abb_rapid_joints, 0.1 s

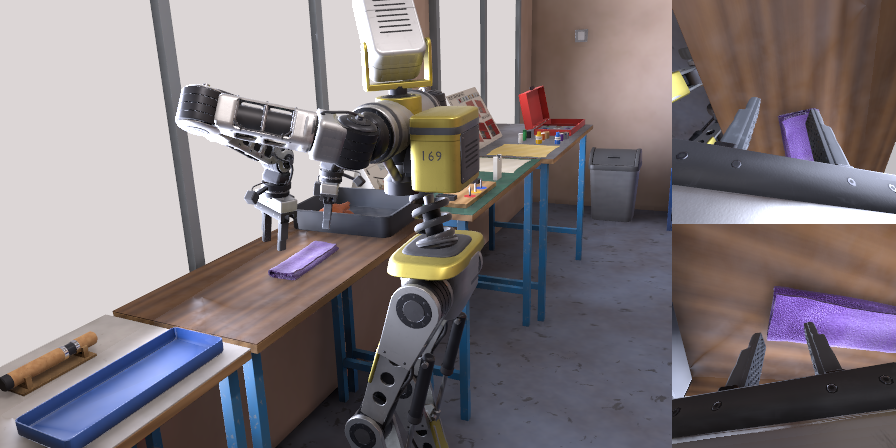R joints 81 58 -104 127 -112 68 48, 354 -183 86, 13 11 -99, -42 90 5, 45. L joints 112 34 -127 133 -103 61 -13, 328 126 133, 16 -1 -99, 91 -37 15, 53. Torso joints 444. Base. Camera -530 1356 614, 46 -84 -29, -88 -47 -7
T_ROB_R: MoveAbsJ [81.5,58.0,-103.9,127.0,-112.1,67.7,48.4], vmax, fine, tool0;
T_ROB_R: g_MoveTo 44.5;
T_ROB_L: MoveAbsJ [112.5,34.3,-127.4,133.5,-103.4,60.6,-12.9], vmax, fine, tool0;
T_ROB_L: g_MoveTo 52.6;
Set_torso [443.9];
Set_base [0.0,0.0,0.0];

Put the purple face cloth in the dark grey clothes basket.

T_ROB_R: MoveAbsJ [80.3,57.7,-102.7,123.9,-108.6,67.3,52.3], vmax, fine, tool0;
T_ROB_L: MoveAbsJ [114.2,38.5,-127.5,132.9,-97.8,61.4,-23.7], vmax, fine, tool0;
